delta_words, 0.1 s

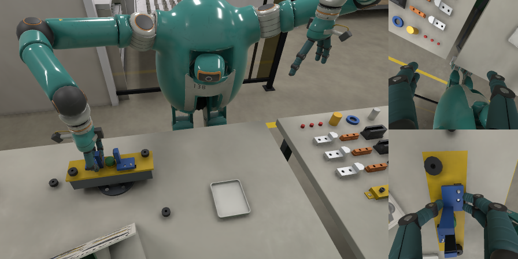R -288 598 465, -1 100 3, -20 -3 98, 34, tips 0 -26 145, 12 25 146, -12 25 146. L 369 396 702, 0 100 -1, -81 -1 -59, 126, tips 0 75 145, 12 -74 147, -12 -74 147. Base. Camera 1548, 1 70 71, 100 -2 0

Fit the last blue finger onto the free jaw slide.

R right 0 open 4t500497500i500503500m500503500 L right 0 B500500500
